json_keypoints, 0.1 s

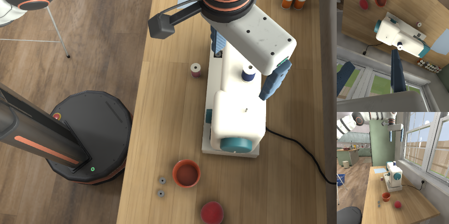R 405 -527 560, 0 0 -100, 0 100 0, 96. Camera 220 -708 1000, 11 32 -94, 78 -61 -12
{"arm": {"points": [404.8, -526.8, 680.4, 404.8, -584.6, 560.3, 404.6, -468.6, 560.5]}}

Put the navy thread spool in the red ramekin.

{"arm": {"points": [404.6, -525.7, 673.9, 405.7, -566.4, 554.8, 401.6, -490.5, 553.1]}}
